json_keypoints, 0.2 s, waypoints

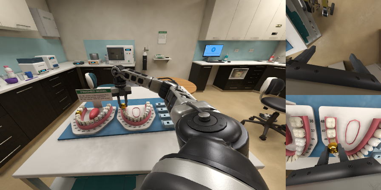R 453 -432 953, -11 8 -99, -61 -79 0, 28. L 377 298 1241, 0 0 -100, 0 100 0, 110. Base. Head -58 28. Camera 88 -77 1287, 47 -75 -47, -85 -53 0
{"right": {"points": [465.9, -441.6, 1072.4, 467.3, -412.9, 953.4, 438.3, -450.8, 953.5]}, "left": {"points": [376.8, 298.1, 1360.5, 376.9, 363.2, 1240.5, 377.0, 233.2, 1240.5]}, "base": [0.0, 0.0, 0.000], "head": [-1.014, 0.488]}

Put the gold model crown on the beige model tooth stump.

{"right": {"points": [465.5, -442.2, 1067.6, 458.9, -424.2, 948.7, 446.5, -440.2, 948.7]}, "base": [-0.2, 0.0, 0.000], "head": [-1.013, 0.488]}
